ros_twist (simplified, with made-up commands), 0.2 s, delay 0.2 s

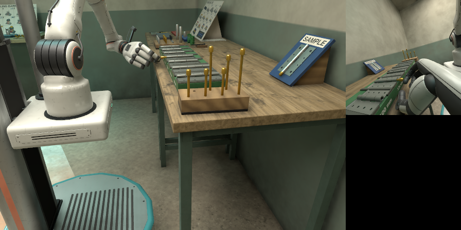R 412 337 843, 83 -25 -49, -8 -94 34, 11, tips 25 43 154, 25 90 157, 9 62 105, -14 57 94, -31 55 85. Base. Camera 293 -826 1118, 13 89 -43, 99 -16 -2

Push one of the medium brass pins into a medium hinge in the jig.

twist: {linear: {x: 0.023, y: 0.003, z: 0.001}, angular: {x: 0.00, y: 0.00, z: 0.00}}
gripper: {position: 0.011}
thumb: {thumb_x: 0.000, thumb_y: 0.000, thumb_z: 0.000}
index: {index_x: 0.000, index_y: 0.000, index_z: 0.000}
middle: {middle_x: 0.000, middle_y: 0.000, middle_z: 0.000}
ring: {ring_x: 0.000, ring_y: 0.000, ring_z: 0.000}
little: {little_x: 0.000, little_y: 0.000, little_z: 0.000}
cmd_vel: {linear: {x: 0.000, y: 0.000}, angular: {z: 0.00}}
